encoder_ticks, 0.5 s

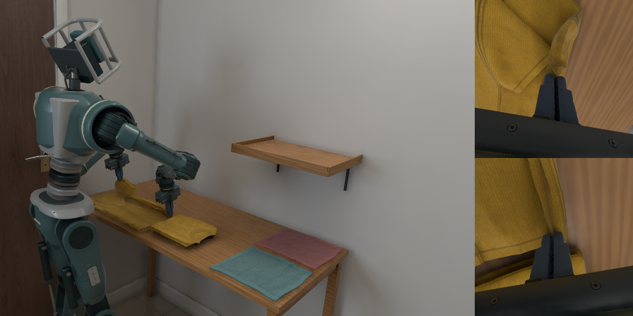R joints 61 21 -98 89 -130 67 -18, 443 -47 44, 20 3 -98, 97 11 20, 3. L joints 1 3 11 119 3 -108 87, 382 301 119, 21 4 -98, 97 11 21, 2. Torso joints 502. Base. Camera -582 -1430 754, 70 67 -24, 71 -70 8
2739,2286,931,3055,574,2815,1839,3,2056,2078,2175,3405,2081,818,3035,2,502,0,0,2048

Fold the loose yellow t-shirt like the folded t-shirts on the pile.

2726,2303,913,3109,493,2816,1903,0,1903,2049,2184,3478,2084,940,3027,0,501,0,0,2048
